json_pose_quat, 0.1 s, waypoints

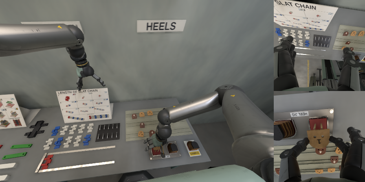R 314 -175 883, 0 1 -100, 3 100 1, 51, tips 0 -36 145, 23 78 145, 0 33 147, -23 79 145. L 640 221 1197, 0 0 -100, 0 -100 0, 126, tips 0 76 145, 23 -74 147, 0 -74 147, -23 -74 147. Base. Camera 138 -12 1592, 71 -10 -69, -14 -99 0
{"right": {"position": [0.314, -0.175, 0.883], "rotation": [0.001, -0.016, -1.000, -0.005], "gripper": 0.051, "thumb": [0.000, -0.036, 0.145], "index": [0.023, 0.078, 0.145], "middle": [0.000, 0.033, 0.147], "ring": [-0.023, 0.079, 0.145]}, "left": {"position": [0.640, 0.221, 1.197], "rotation": [0.000, -1.000, 0.000, 0.001], "gripper": 0.126, "thumb": [0.000, 0.076, 0.145], "index": [0.023, -0.074, 0.147], "middle": [0.000, -0.074, 0.147], "ring": [-0.023, -0.074, 0.147]}, "base": [0.000, 0.000, 0.000]}

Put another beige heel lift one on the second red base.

{"right": {"position": [0.299, -0.175, 0.878], "rotation": [0.006, -0.016, -1.000, -0.006], "gripper": 0.037, "thumb": [0.000, -0.018, 0.141], "middle": [0.000, 0.007, 0.140], "ring": [-0.023, 0.078, 0.145]}, "left": {"rotation": [0.000, -1.000, 0.000, 0.000]}, "base": [0.001, 0.000, 0.000]}
